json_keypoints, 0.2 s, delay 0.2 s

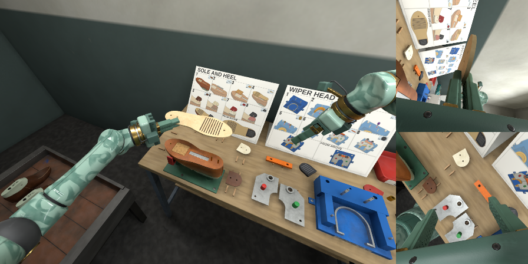R 488 -344 1047, 22 32 -92, 64 -76 -11, 83. L 554 79 1039, 46 -89 -1, 0 -2 100, 5. Base. Head 0 46. Camera 131 -1 1425, 70 0 -72, 0 -100 0
{"right": {"points": [461.8, -383.0, 1157.2, 455.0, -305.1, 1052.6, 521.1, -383.6, 1040.8]}, "left": {"points": [497.9, 185.1, 1041.0, 553.7, 78.6, 1051.7, 553.7, 79.0, 1026.9]}, "base": [0.0, 0.0, 0.000], "head": [-0.001, 0.799]}

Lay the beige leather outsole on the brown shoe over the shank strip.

{"right": {"points": [460.9, -382.4, 1157.8, 454.3, -304.6, 1053.1, 520.4, -383.1, 1041.5]}, "left": {"points": [497.2, 185.5, 1041.3, 553.0, 79.2, 1049.9, 553.0, 79.5, 1029.9]}, "base": [14.1, -25.2, 0.101], "head": [-0.003, 0.798]}
